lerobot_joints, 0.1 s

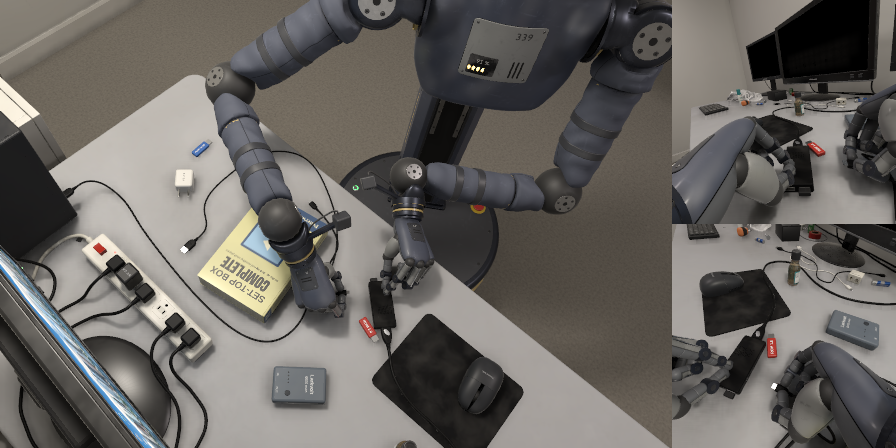R joints 20 51 -32 105 -110 59 -156, 477 -203 14, -27 44 -86, 95 26 -16, 0, tips 18 34 107, 19 55 109, 7 44 66, -10 42 58, -21 41 53. L joints 25 -1 -81 94 -48 -94 115, 452 -116 24, 64 -25 -72, -72 -52 -45, 0, tips 18 -40 119, 19 -50 125, 7 -43 70, -10 -40 63, -21 -40 57. Torso joints 620. Base. Camera 880 -230 1028, -48 0 -88, -14 99 7
{"right_j1.pos": 20.0, "right_j2.pos": 51.2, "right_j3.pos": -31.7, "right_j4.pos": 105.0, "right_j5.pos": -109.8, "right_j6.pos": 58.5, "right_j7.pos": -156.1, "right_grip.pos": 0, "right_thumb_x.pos": 17.7, "right_thumb_y.pos": 34.5, "right_thumb_z.pos": 107.2, "right_index_x.pos": 19.0, "right_index_y.pos": 54.6, "right_index_z.pos": 108.6, "right_middle_x.pos": 6.6, "right_middle_y.pos": 44.2, "right_middle_z.pos": 65.5, "right_ring_x.pos": -9.9, "right_ring_y.pos": 42.0, "right_ring_z.pos": 58.4, "right_little_x.pos": -21.4, "right_little_y.pos": 41.0, "right_little_z.pos": 52.7, "left_j1.pos": 24.5, "left_j2.pos": -1.3, "left_j3.pos": -81.2, "left_j4.pos": 94.1, "left_j5.pos": -48.2, "left_j6.pos": -93.6, "left_j7.pos": 115.0, "left_grip.pos": 0, "left_thumb_x.pos": 18.2, "left_thumb_y.pos": -39.8, "left_thumb_z.pos": 118.9, "left_index_x.pos": 18.7, "left_index_y.pos": -50.1, "left_index_z.pos": 125.2, "left_middle_x.pos": 6.6, "left_middle_y.pos": -43.2, "left_middle_z.pos": 70.5, "left_ring_x.pos": -9.7, "left_ring_y.pos": -40.2, "left_ring_z.pos": 63.2, "left_little_x.pos": -21.0, "left_little_y.pos": -39.9, "left_little_z.pos": 56.6, "t1.pos": 619.5, "forward.pos": 0.0, "left.pos": 0.0, "turn_left.pos": 0.0}

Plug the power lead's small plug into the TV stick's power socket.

{"right_j1.pos": 21.1, "right_j2.pos": 50.6, "right_j3.pos": -33.2, "right_j4.pos": 106.5, "right_j5.pos": -114.1, "right_j6.pos": 60.5, "right_j7.pos": -151.7, "right_grip.pos": 0, "right_thumb_x.pos": 18.4, "right_thumb_y.pos": 39.6, "right_thumb_z.pos": 105.0, "right_index_x.pos": 19.7, "right_index_y.pos": 50.5, "right_index_z.pos": 106.4, "right_middle_x.pos": 6.6, "right_middle_y.pos": 44.2, "right_middle_z.pos": 65.7, "right_ring_x.pos": -9.9, "right_ring_y.pos": 42.0, "right_ring_z.pos": 58.4, "right_little_x.pos": -21.0, "right_little_y.pos": 41.1, "right_little_z.pos": 52.8, "left_j1.pos": 24.5, "left_j2.pos": -1.3, "left_j3.pos": -81.2, "left_j4.pos": 93.6, "left_j5.pos": -48.0, "left_j6.pos": -93.3, "left_j7.pos": 115.3, "left_grip.pos": 0, "left_thumb_x.pos": 15.3, "left_thumb_y.pos": -32.1, "left_thumb_z.pos": 121.5, "left_index_x.pos": 19.0, "left_index_y.pos": -47.3, "left_index_z.pos": 124.1, "left_middle_x.pos": 6.6, "left_middle_y.pos": -43.2, "left_middle_z.pos": 70.6, "left_ring_x.pos": -9.8, "left_ring_y.pos": -40.2, "left_ring_z.pos": 63.3, "left_little_x.pos": -21.4, "left_little_y.pos": -39.9, "left_little_z.pos": 56.0, "t1.pos": 619.3, "forward.pos": 0.0, "left.pos": 0.0, "turn_left.pos": 0.0}
